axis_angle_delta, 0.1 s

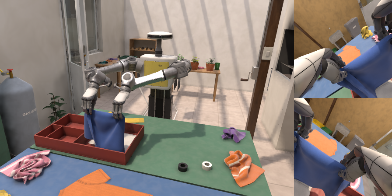R 807 -235 1076, 14 0 -99, 99 0 14, 4, tips 17 42 133, 27 61 136, 6 63 137, -11 57 133. L 805 -53 1076, 13 0 -99, -99 0 -13, 3, tips 18 -46 132, 26 -66 136, 7 -65 136, -12 -60 132. Base. Camera 1819 425 1595, -90 -27 -34, -29 96 2

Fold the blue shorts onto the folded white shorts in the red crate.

right position: -1.1 0.0 -1.1; rotation: 0.15 -0.99 0.00 1.0; gripper: 0.0; thumb: 0.4 3.1 -1.5; index: -0.5 -1.9 -0.9; middle: -0.1 -1.3 -0.6; ring: 0.0 -0.3 -0.1
left position: -1.0 0.0 -1.1; rotation: -0.30 -0.85 -0.43 1.2; gripper: 0.0; thumb: 0.3 -2.6 -1.3; index: -0.4 2.0 -0.8; middle: -0.1 1.2 -0.5; ring: 0.0 0.2 -0.1
base: 0.0 0.0 0.0
